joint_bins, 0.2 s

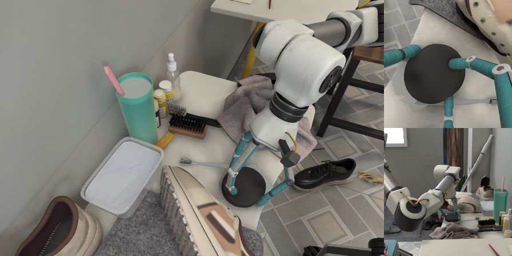R joints 56 41 -53 119 -125 84 -114, 511 -25 24, 22 30 -93, 97 -12 19, 61, tips 0 -51 199, 6 4 200, -45 27 200. Torso joints 157. Camera 474 302 599, 25 -59 -76, -93 -37 -2

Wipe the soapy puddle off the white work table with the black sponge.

124 134 128 139 127 128 133 68 128 128 128 128 128 128 128 128 128 128
